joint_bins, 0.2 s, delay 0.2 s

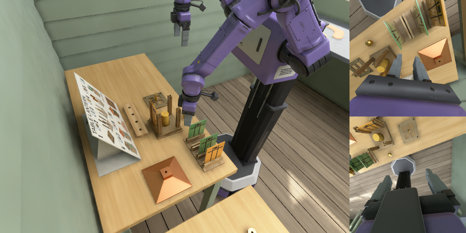R joints 148 44 53 120 99 95 -149, 395 -155 389, 0 0 -100, 0 -100 0, 94. L joints 143 -4 10 111 3 -36 -5, 465 173 195, 1 0 -100, 50 87 0, 32. Torso joints 825. Base. Camera 708 697 806, -23 -66 -72, -95 31 2

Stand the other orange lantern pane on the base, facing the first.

128 128 128 128 128 128 128 255 132 134 115 143 132 141 134 87 128 128 128 128
